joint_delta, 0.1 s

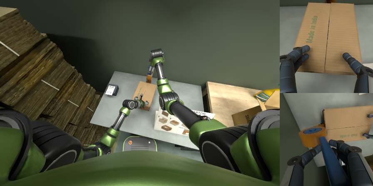R joints -10 38 71 -10 -76 -149, 727 -105 295, -5 16 -99, -95 31 10, 16, tips 0 -19 144, 12 14 146, -12 15 146. L joints -25 -9 102 39 -57 70, 493 -18 144, 63 -15 -76, -31 -95 -7, 84, tips 0 51 145, 12 -49 147, -12 -52 146. Torso joints 754. Base. Head 0 60. Camera 101 0 963, 50 0 -87, 0 -100 0

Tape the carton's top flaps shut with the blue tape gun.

R500504500504480506485t500524490i500485493m500483493 L498501489494505503499t500500500i500500500m500502501 B500500500
